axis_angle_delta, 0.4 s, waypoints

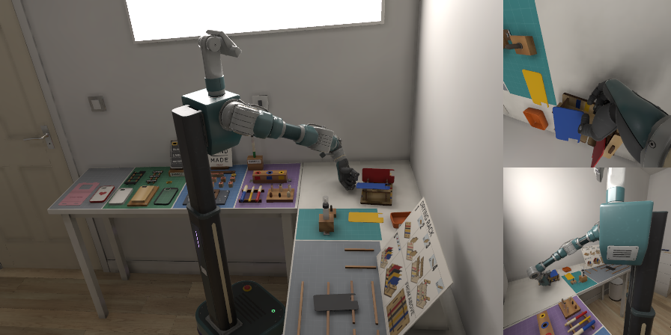R 563 -270 55, 7 -97 -22, -19 20 -96, 10, tips 17 29 107, 17 65 108, 6 43 75, -10 40 66, -21 40 59. Base. Camera -796 -1478 1115, 49 74 -46, 80 -59 -11

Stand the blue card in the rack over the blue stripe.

position: 0.0 -2.3 0.2; rotation: -0.16 -0.59 0.79 1.5; gripper: 0.4; thumb: 0.0 0.4 0.0; index: 0.1 -0.7 0.0; middle: 0.0 -0.1 0.0; ring: 0.0 0.0 0.0; little: 0.0 0.0 0.0
base: 0.0 -0.1 0.0
